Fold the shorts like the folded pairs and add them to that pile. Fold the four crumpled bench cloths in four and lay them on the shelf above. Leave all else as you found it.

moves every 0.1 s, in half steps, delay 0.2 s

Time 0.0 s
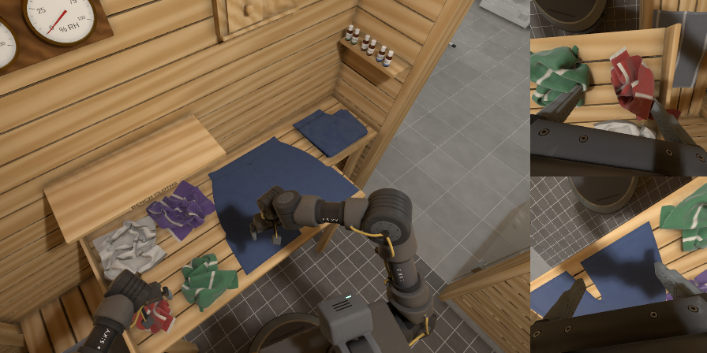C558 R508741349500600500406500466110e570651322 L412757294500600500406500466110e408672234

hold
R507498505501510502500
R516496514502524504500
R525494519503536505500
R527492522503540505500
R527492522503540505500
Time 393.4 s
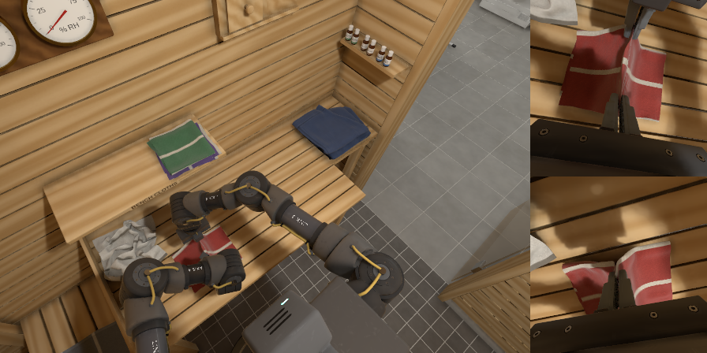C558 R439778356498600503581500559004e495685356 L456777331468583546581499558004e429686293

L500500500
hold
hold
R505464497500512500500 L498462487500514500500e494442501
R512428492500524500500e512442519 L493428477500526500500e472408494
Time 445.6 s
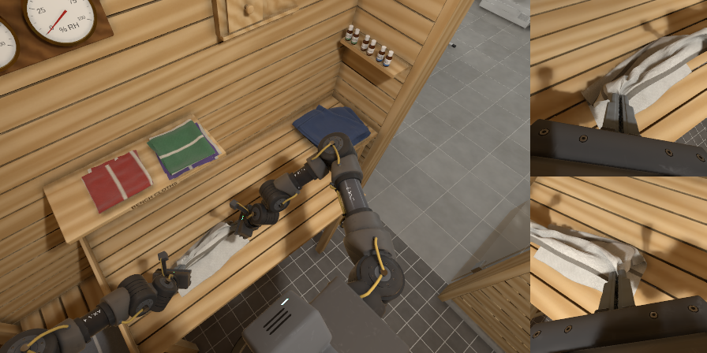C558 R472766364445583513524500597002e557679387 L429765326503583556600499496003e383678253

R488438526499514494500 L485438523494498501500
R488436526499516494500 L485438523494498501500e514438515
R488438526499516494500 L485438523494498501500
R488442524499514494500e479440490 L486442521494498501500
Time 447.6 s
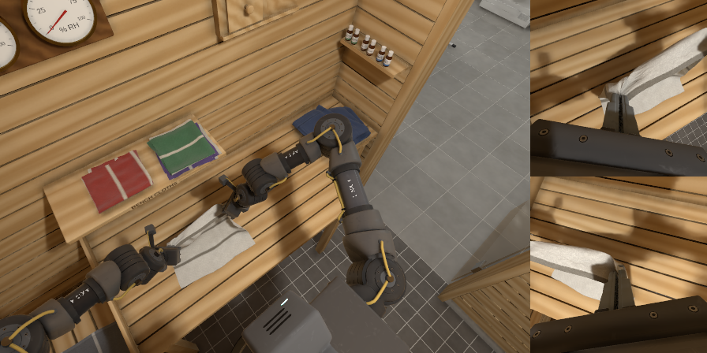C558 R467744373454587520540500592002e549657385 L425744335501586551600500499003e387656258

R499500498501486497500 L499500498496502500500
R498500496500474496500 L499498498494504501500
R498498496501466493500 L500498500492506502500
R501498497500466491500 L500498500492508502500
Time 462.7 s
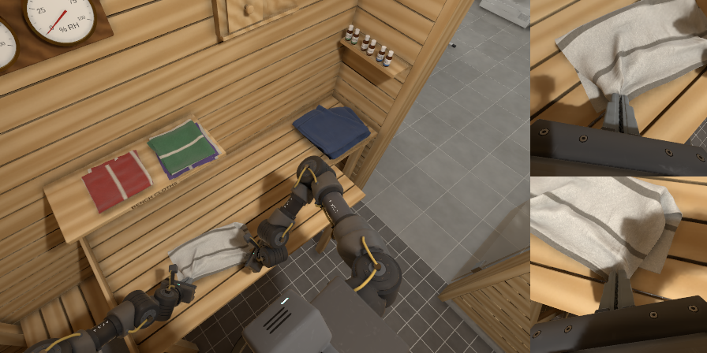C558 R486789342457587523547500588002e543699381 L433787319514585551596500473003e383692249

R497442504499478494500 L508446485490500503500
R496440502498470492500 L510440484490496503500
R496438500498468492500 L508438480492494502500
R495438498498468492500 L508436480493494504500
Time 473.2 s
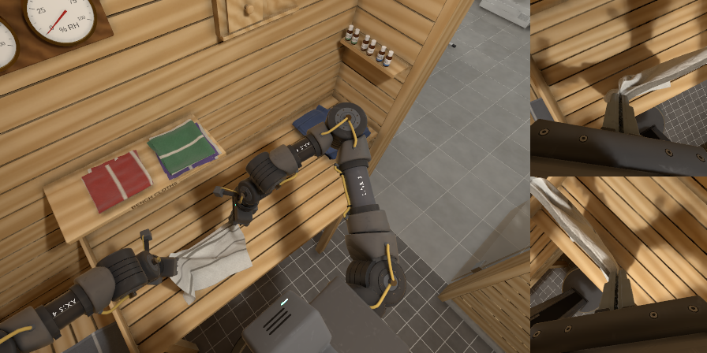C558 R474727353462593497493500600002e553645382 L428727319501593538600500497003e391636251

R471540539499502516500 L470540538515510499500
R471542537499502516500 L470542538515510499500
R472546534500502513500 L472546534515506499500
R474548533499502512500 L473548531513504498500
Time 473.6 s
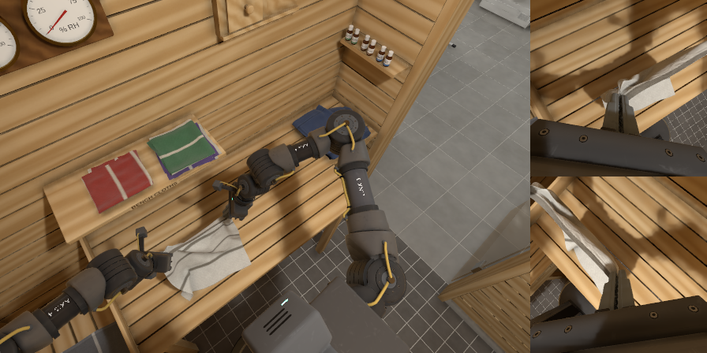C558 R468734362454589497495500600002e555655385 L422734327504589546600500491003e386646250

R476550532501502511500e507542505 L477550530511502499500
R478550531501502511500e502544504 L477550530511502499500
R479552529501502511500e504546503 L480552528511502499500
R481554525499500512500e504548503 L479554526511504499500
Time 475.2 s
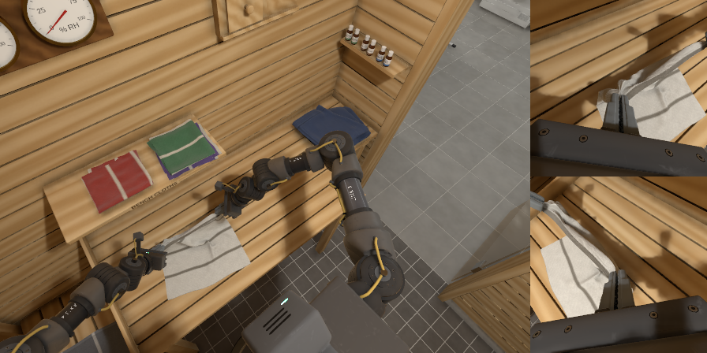C558 R458759376438579498498500600002e557677387 L411759341509579561599500485003e381672249

hold
hold
hold
hold
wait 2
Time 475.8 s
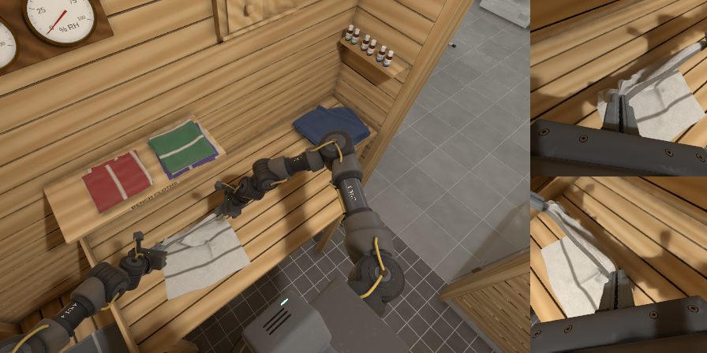C558 R458758376438579498498500600002e557677387 L411758341509579561599500485003e381672250

R509508487502504499500 L504508494500504500500
R518516473502508499500 L507516487500508500500
R522522464500512500500 L509522482499510498500
R522520464500512500500 L509520482498510501500
R521520465499510498500 L511522481498510501500
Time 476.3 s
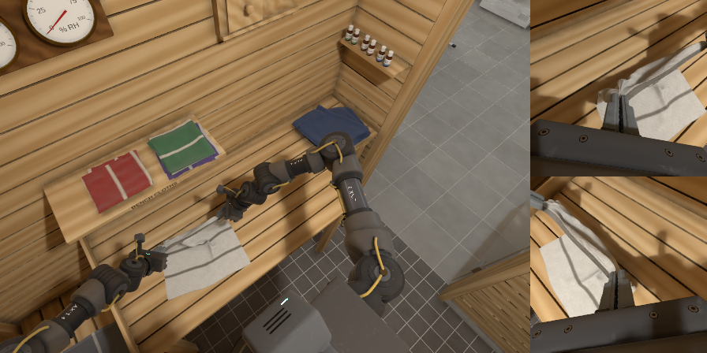C558 R460761372439579501501500600002e557678387 L412761340511579560598500482003e381673249

R521522467499510498500 L511522481498510501500
R521524467499510498500 L510524479499510498500
R521524465501512497500 L512524479500510500500
R519524466502510499500 L512526479498508501500
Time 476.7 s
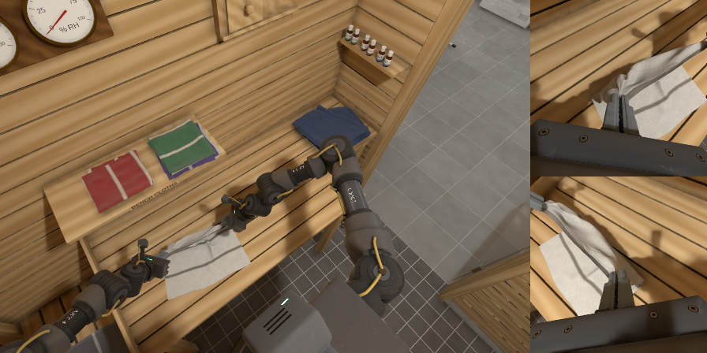C558 R464765366439579505509500600002e558682386 L414765336515580559597500476003e380675248

R518526464500510500500 L512524479498506501500
R519528466499508498500 L511526477498504501500
R517526467499508498500 L512528476500504500500
R517528467500508500500 L512528474500504500500
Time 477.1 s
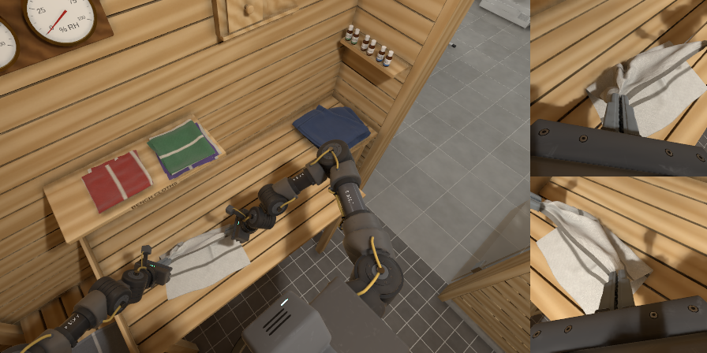C558 R468770359441580509516500599002e557686386 L416770332518580557596500471003e380678246

R517528467500508500500 L512528474500504500500
R516530465499508498500 L513528473498504501500
R517528467499508498500 L513528473498504501500
R517528467500508500500e487526491 L513528473
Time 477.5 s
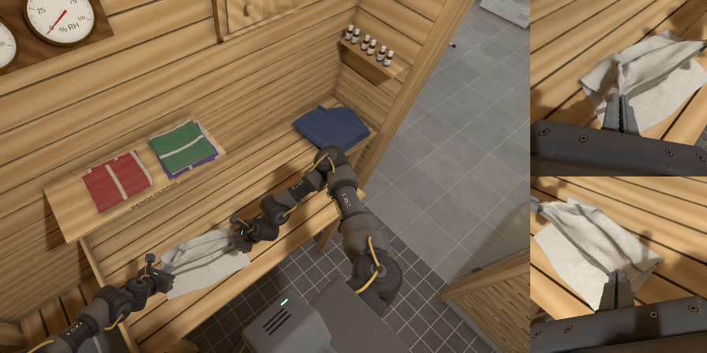C558 R471775352442580512521500598002e556692385 L419776327519580557595500468003e379682244

R517528467500508500500e488528490 L513530473500504500500
R515528468500506500500 L514528470
R515530468500506500500 L513528469e497532477
R517530467502506499500 L515528468499502498500e497536472
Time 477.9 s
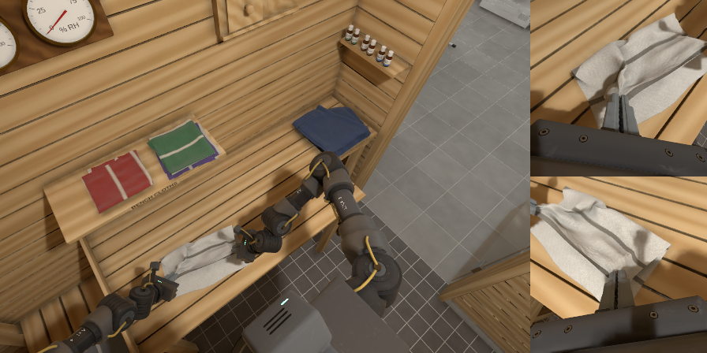C558 R474781345443581515526500597002e554698383 L421781321520581556594500466003e379686242

R515526468500506500500 L512526471
R510516479500504500500 L509516482500502500500
hold
hold
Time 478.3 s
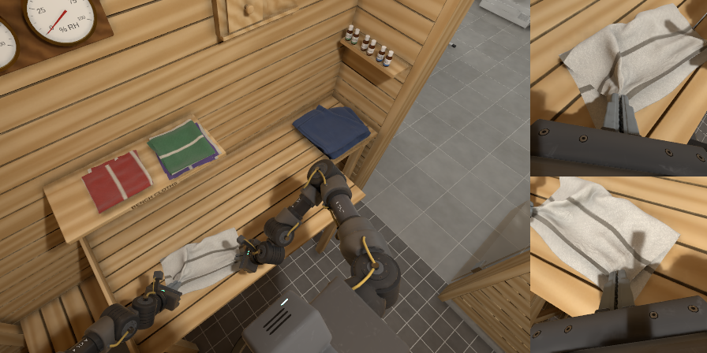C558 R477787339444581517530500595002e553705381 L424787315521581555594499465003e378692237

R500500500
L500500500
hold
L500498500500500504500
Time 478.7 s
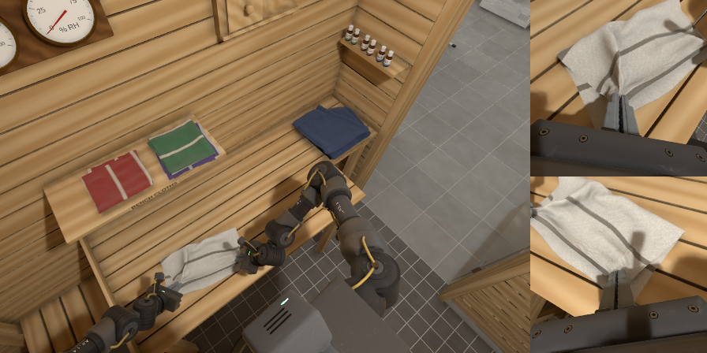C558 R477787339444581518530500595002e553706380 L424787315521581555594500465003e378693237

L501496502498498514500
L499492503496498520500
L500490504497498521500
L499492503498498523500
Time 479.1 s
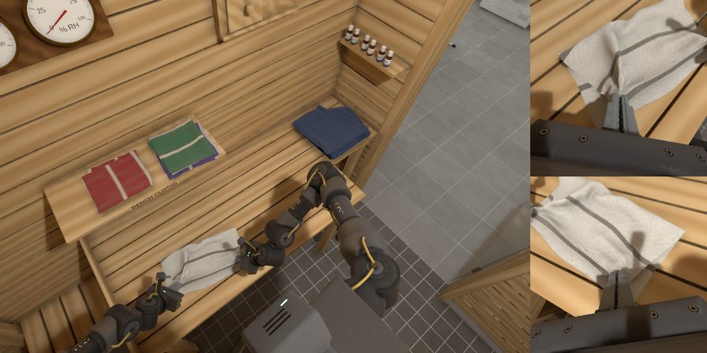C558 R477787339444581518530500595002e553706380 L424787315516582555594505466003e379693238

L501492502498498523500
L498490501498498523500
L499490503498498523500
L499492503496496524500
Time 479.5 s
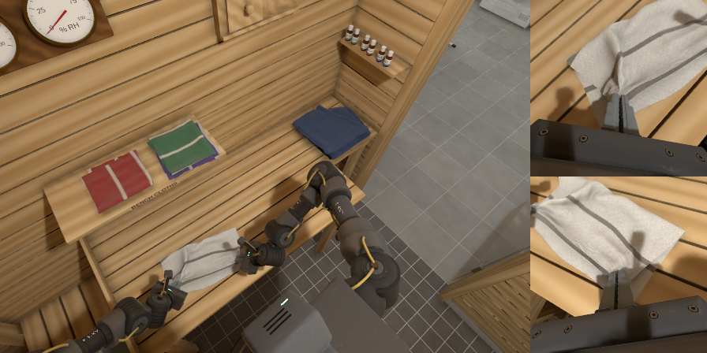C558 R477787339444581518530500595002e553706380 L424785316503584554592518467003e380690244

L501492502496496522500
L501492502496496522500
L499492503496498524500
L499490503496498524500
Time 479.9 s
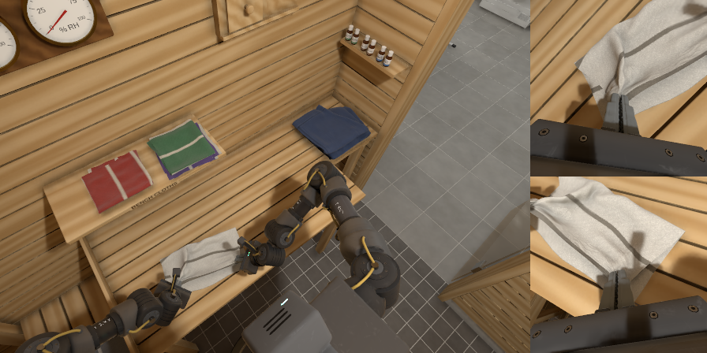C558 R477787339444581518530500595002e553706380 L424783316488585552589532468003e384688252

L498490501498498523500
L500492500498498519500
L500496500
hold
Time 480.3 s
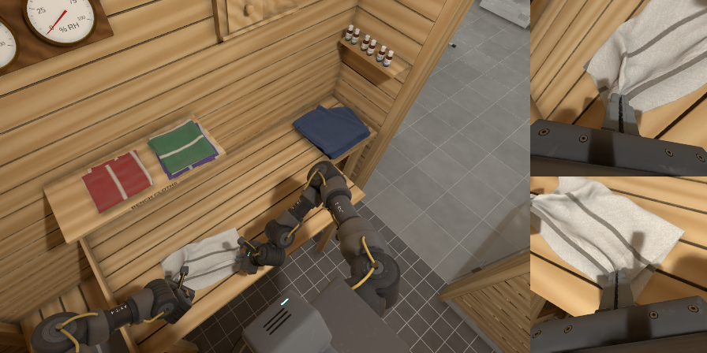C558 R477787339444581518530500595002e553706380 L424781317475582551584545469003e390686262

hold
hold
hold
R503504496 L502504495
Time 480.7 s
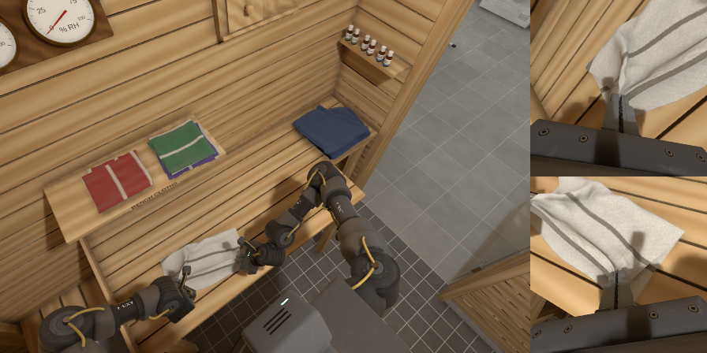C558 R477787339444581518530500595002e553706380 L424781317472582550583547469003e393686265

R504506494 L504510491
R503508492 L506514486
R503508492 L506514486
R504508494 L506512486
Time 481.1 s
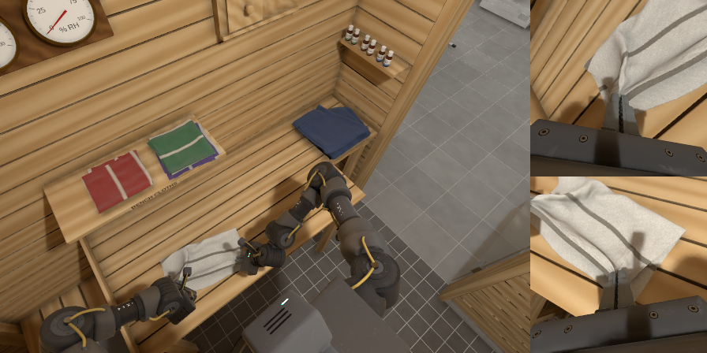C558 R477788338444581518530500595002e553707380 L425782316472582550583547469003e393687265

R504506494 L505512488
R504506494 L505512488
R503506492 L507512487e496520491
R502506495 L504508491
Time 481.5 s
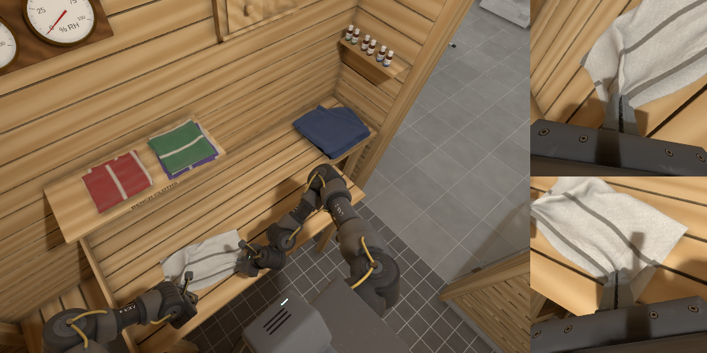C558 R478789337444581518530500595002e554709379 L426785313472582550583547469003e393690264

hold
L500500500
hold
hold
hold
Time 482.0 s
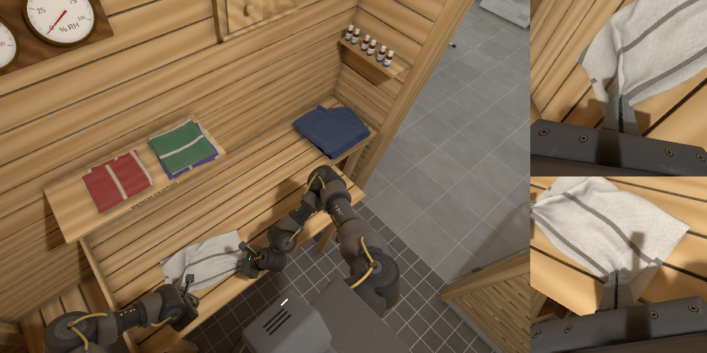C558 R478790336444581518530500595002e554710378 L426786312473582550583547469003e392692263

R502500499 L501506497500500496500
L501514497500500491500
R503502496 L500518496500502487500
L500516496499502485500e474516453
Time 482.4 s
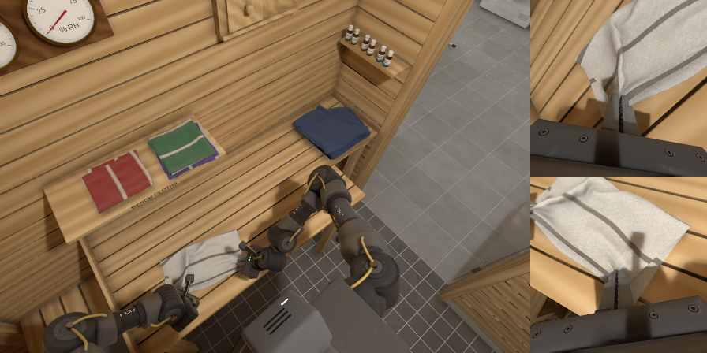C558 R478790336444581518530500595002e554710378 L427787311474583550583545469003e392692263

R503504496 L500512496500502482500e471522443
L501510497501502479500e472516445
R502504499 L502506499501504479500e476508452
L502504499500504478500
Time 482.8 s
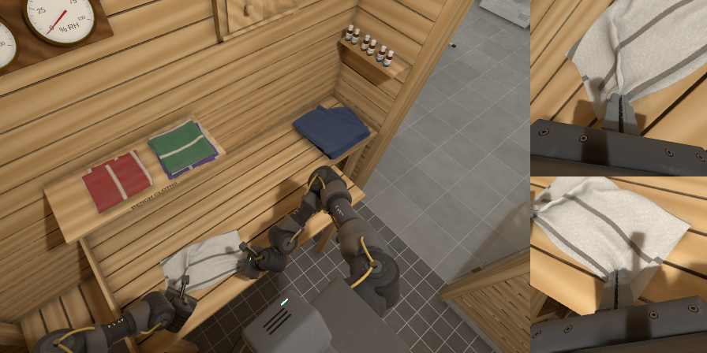C558 R479791335444581518530500595002e554711378 L427790311483585550588536468003e387695254

R501502497 L502504499500502478500
R501502497 L500502500501502475500
L499502498501502475500
R502502499 L499502498500502478500
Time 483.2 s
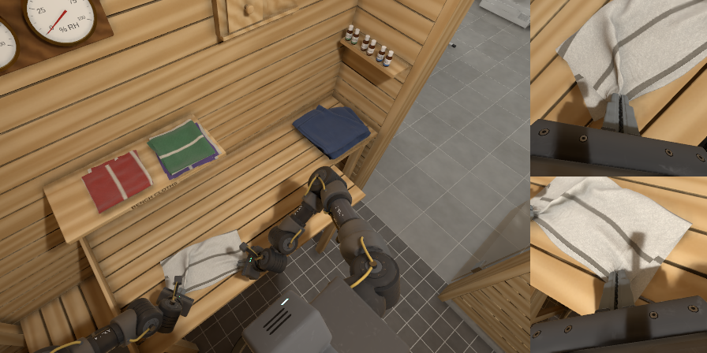C558 R479791335444581518530500595002e554711378 L427791311497587550591522466003e383696246

L499502498500502487500
hold
L500500500501500497500
hold
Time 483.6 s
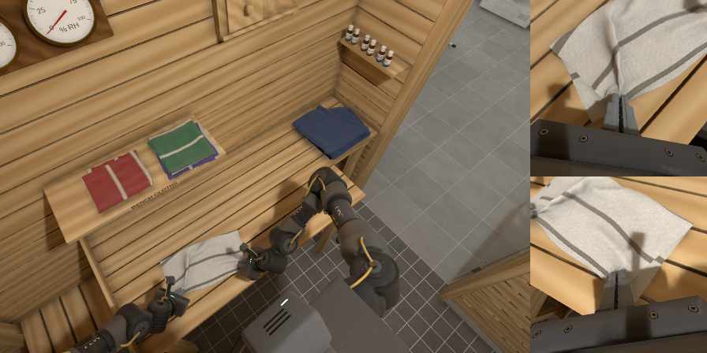C558 R479791335444581518530500595002e555712378 L427791310509586550593511465003e380697240

hold
hold
R500504500498500501500 L500504500498500492500
R500506500494500501500 L500506500498500483500
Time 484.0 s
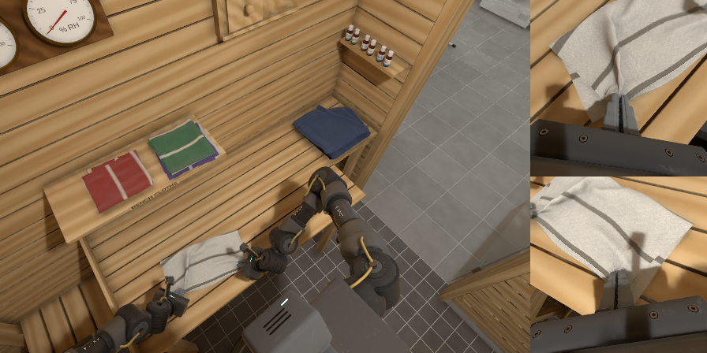C558 R479791335444581518530500595002e555712378 L427791310509586550593510465003e380697239

R501506502492500502500 L498506501499500476500
R500504500492500502510 L499506498499500476510
R502502499496500502507 L498504496499500485507
R503500501498500501511 L496504493499500494512
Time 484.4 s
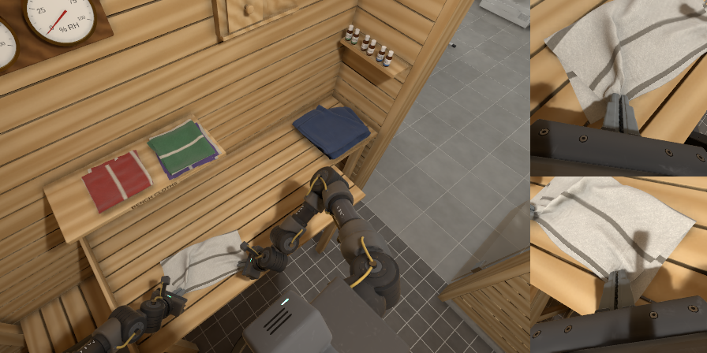C558 R479792335443581515530504595002e556712378 L426792311519585550594499465003e380697236

R504500500 L495502494
R504500500500500500510 L496502493500500500511
R505500497 L498502492
R505500497500500500504 L498502492500500500505
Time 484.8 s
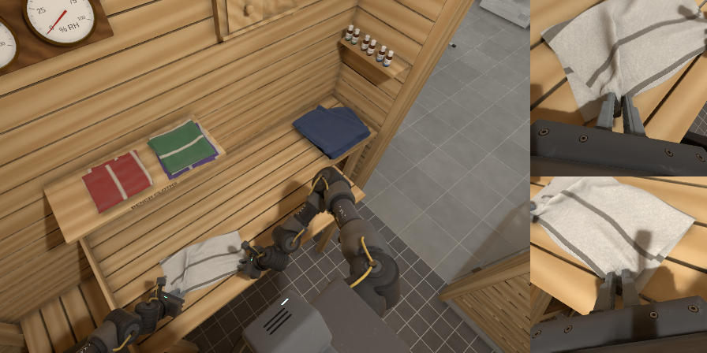C558 R480793335443581513530506595017e558712378 L426793310523584549594495465020e379698234

R505500497 L496502491
R506500499500500500505 L496502491500500500505
L497502490
R504500498500500500505 L498502492500500500506
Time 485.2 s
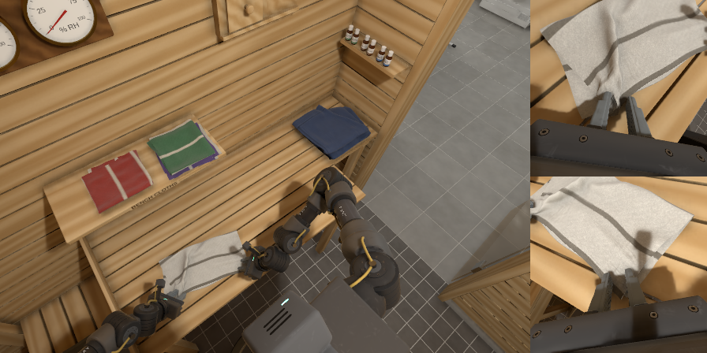C558 R481793334442581513530506595027e559712378 L425792308523584550594495465030e378698232

R505500497 L498502492
R505500497500500500507 L496502493498500501508
R505500497 L498502492
R505496497500500500505 L496500493500500500506
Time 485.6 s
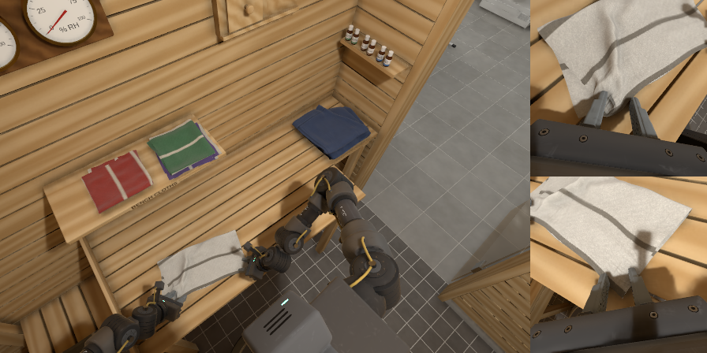C558 R482793334442581513530505595038e560713378 L425792307523583550593495465042e378698231

R508486498 L497488490499500498500
R508472498 L496474488
R507458496 L496456493e491466496
R505446497 L500446496e488456495
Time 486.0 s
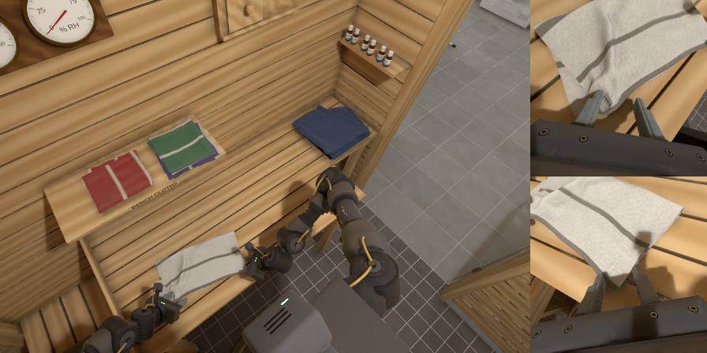C558 R483791334442581513530505595044e561712378 L424791305523584549593495465050e377697229

R502442499 L500440500
R500444500 L500444500
R500464500 L497464499
L499486498
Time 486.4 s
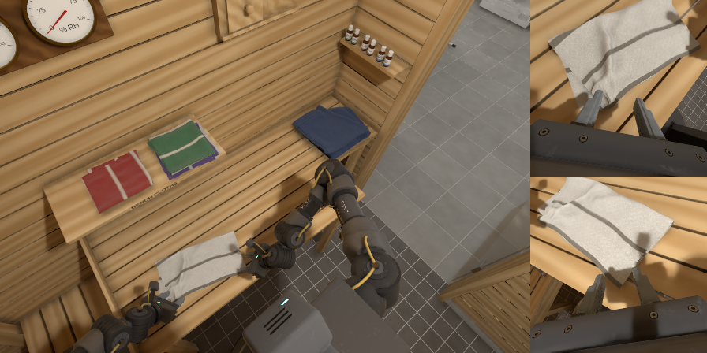C558 R484781333442580513530506595044e559705381 L424781304523584549594495465050e375690228

L502498499
hold
hold
hold
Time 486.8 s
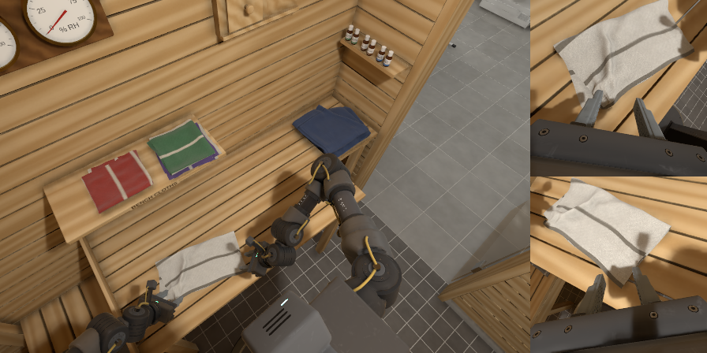C558 R484777333442581513530505595044e555700383 L424777304524584549593494465050e374687227

R485498523495512494503e438446506 L510500497501490502503
R469496549489522487505e403410504 L521500496501480502505
R456494569488530481500e396404498 L527502500501474502500
R456498569487532479503e421428490 L527502504501472502500
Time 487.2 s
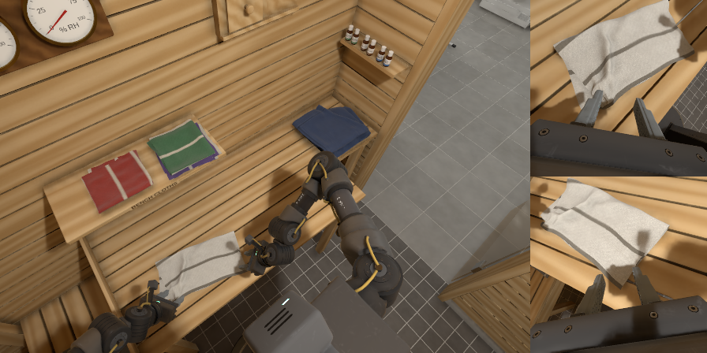C558 R482777336445582514534507594049e552697383 L426777304521584550595495469050e375687227

R458498564486534480500e436444488 L530500510499472503500
R458500559486534480500 L531500513499470503503
R451502549486534480500 L533504517499470503500
R443504542486534480505 L535506521499470503500
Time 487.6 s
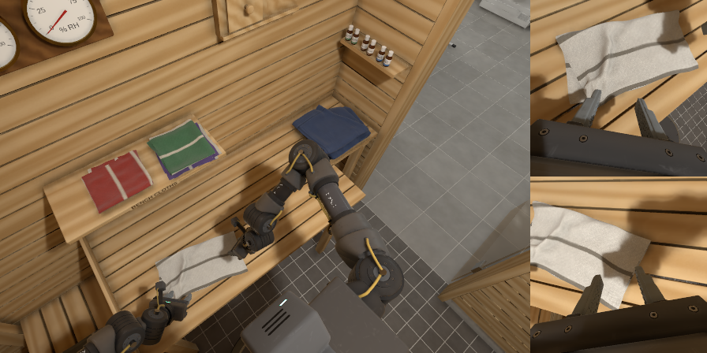C558 R474777349459590516555510583052e536682382 L431778305510584553599496487058e376690233

R437506531486534480500 L534510523499470503500
R437506525486534480500 L535510525501470502500
R439506513486532480500 L533510526501472502500
R441508503487530482503 L531510527499474503503
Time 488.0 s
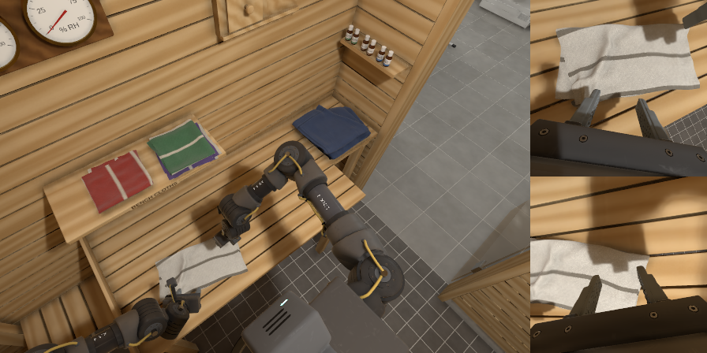C558 R463778357475596514573509567057e524678378 L437779309498584554600498508058e382693247

R439514490490526485500 L527512527499476503500
R436520485491522487500 L525514528501478502504e558506571
R436524479493518490500 L520516526500482500500
R437526473493516490500 L515518526498484501500
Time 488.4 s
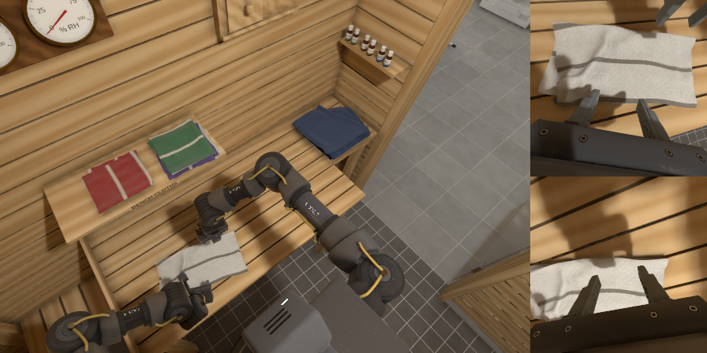C558 R451780357489599509586505551060e509680370 L444781314487584553597499525062e393695263

R441528467494516492500 L511518526498486501500
R447526466494514492503 L508516525501488502500
R466516477497510495500 L505510515501492502500
R486506489499504498500 L503504505
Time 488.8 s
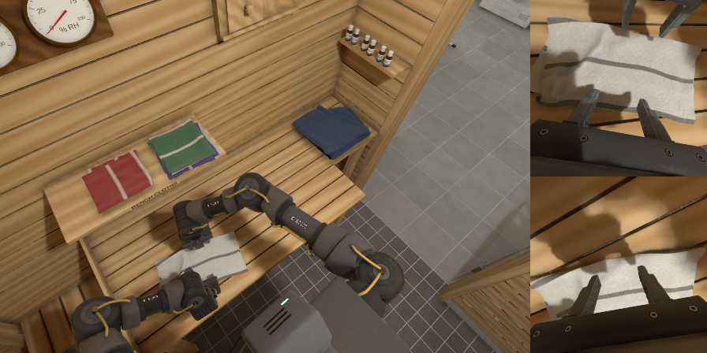C558 R438786352497600504592501540060e495686356 L446785320482584551594499535062e402697272

hold
R501500502
hold
hold
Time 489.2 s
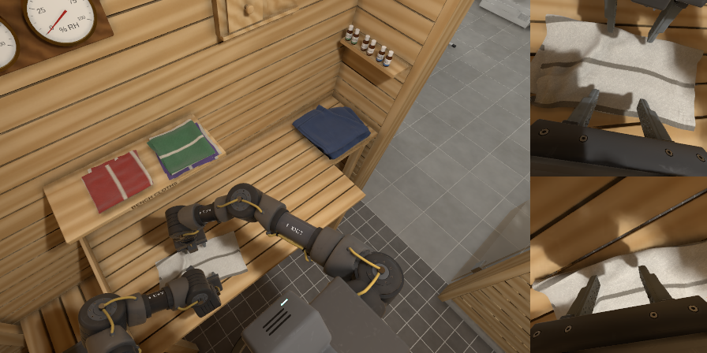C558 R435787350499600503593500538063e490689349 L447786321480584551593500537062e405698274

hold
R500508500 L500508500
R500514500 L500516500
R502520499500502500500 L497520499
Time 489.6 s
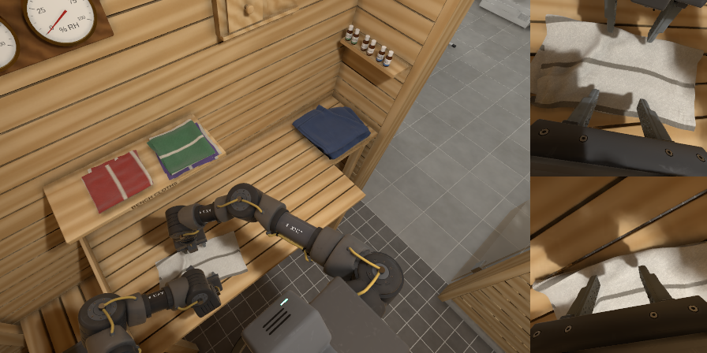C558 R435787350499600503593500538063e490689349 L447786321480584551593500537062e405698274

R500520500 L497520499
R500522500 L497520499
R499520498 L499520498500502500500
R500520500 L500520500
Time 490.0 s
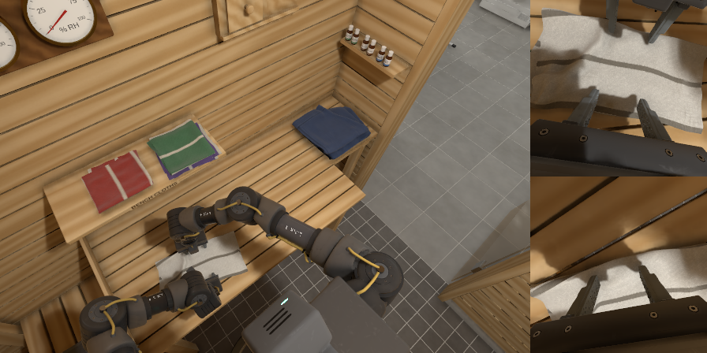C558 R435791350499600503593500537063e490691348 L446790321479584551593500537062e405701273

R500518500500500500497 L500518500
R500512500 L498512501
hold
hold
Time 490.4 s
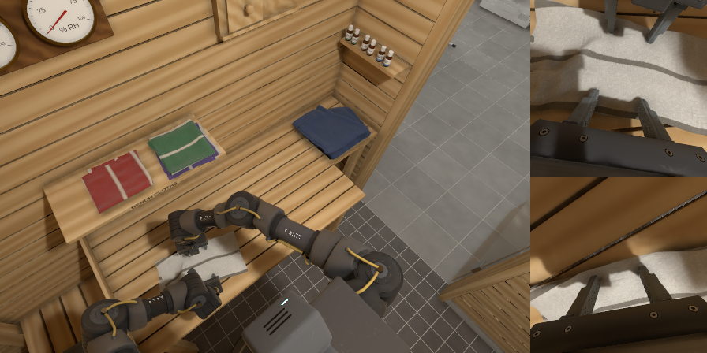C558 R435794350499600503593500537063e489694346 L446793321480584551593500537062e405703272

R498506501500500500494 L497506499499500498492
hold
hold
hold
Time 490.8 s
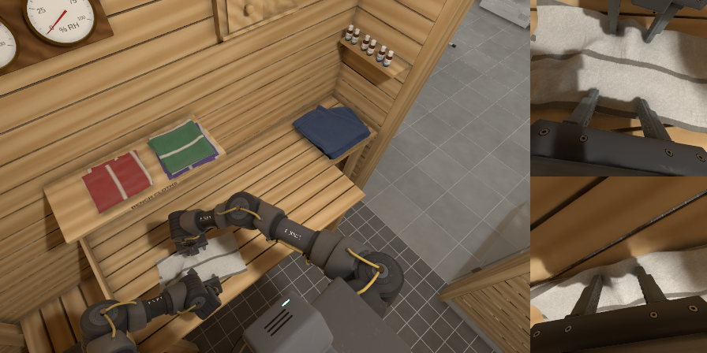C558 R435794349498600503593500537054e489694346 L446793321480584551593499537061e404703271

R501506502500500500492 L500506500498500501493
hold
L501506502
R499506503
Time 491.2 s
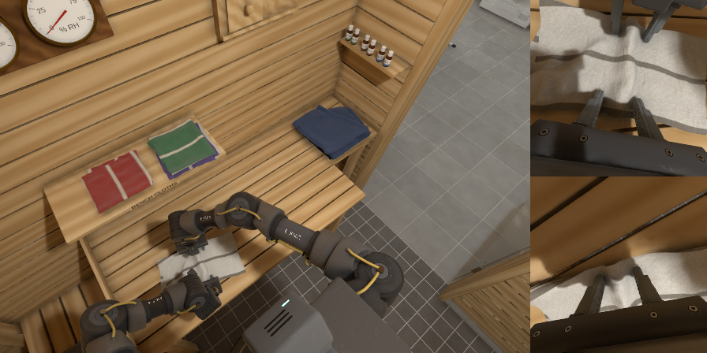C558 R435794349498600503593500537046e489694346 L446793321480583551593500537047e404703271

R499506503500500500494 L499506503499500498493
hold
hold
hold
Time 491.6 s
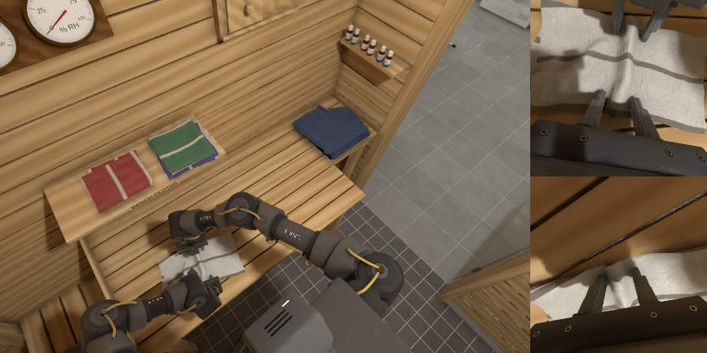C558 R435794350498600503593500537041e489694346 L446793321480584551593500537040e404703272

R499504503500500500492 L498506501498500501492
hold
L498506501
L498506501499500498500
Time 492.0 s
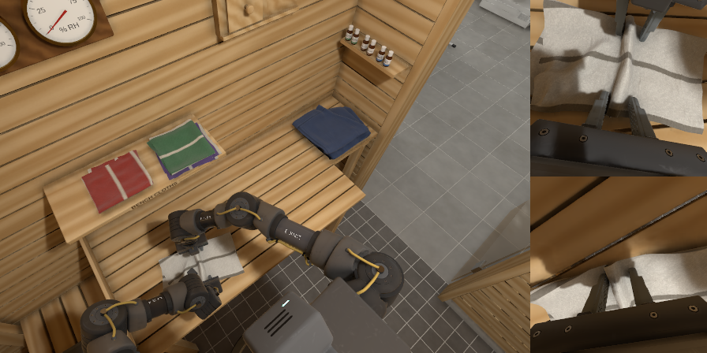C558 R435794350498600503593500537033e489694346 L446793321480584551593500537033e404703272

R499504503500500500493 L498506501499500498494
hold
L498506501
hold
